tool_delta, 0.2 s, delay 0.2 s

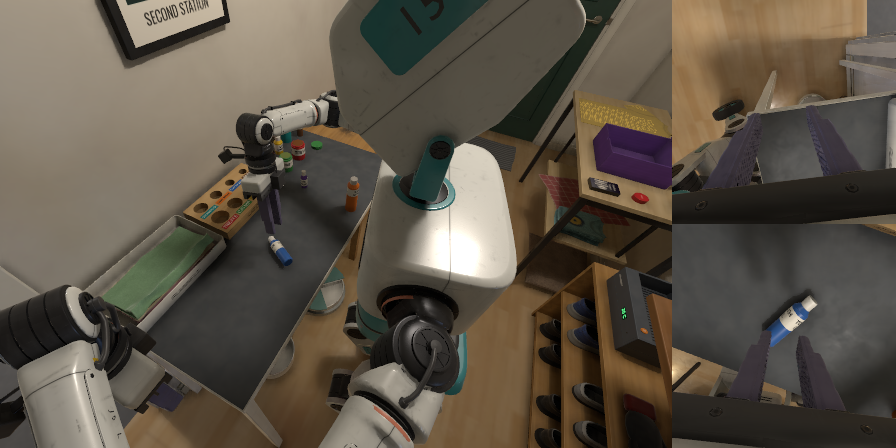R -136 614 527, 8 98 -19, 29 16 94, 30. L -256 549 116, 0 100 0, -89 -1 45, 52. Base. Camera 728, 4 75 66, 100 -5 0

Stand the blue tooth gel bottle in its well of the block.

R502502507504483522506 L500500500 B500500500
